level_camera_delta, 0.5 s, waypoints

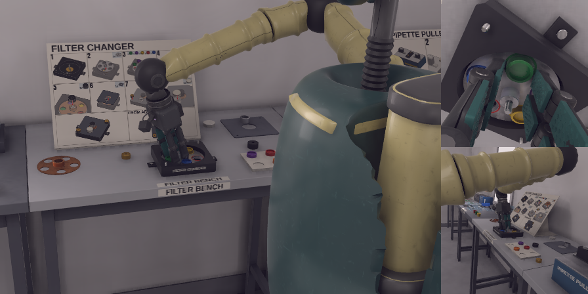R -95 676 1465, 24 96 17, -58 0 82, 32. Base. Camera 717, 2 41 91, 100 -4 0

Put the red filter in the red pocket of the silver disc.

R522462506496507506510
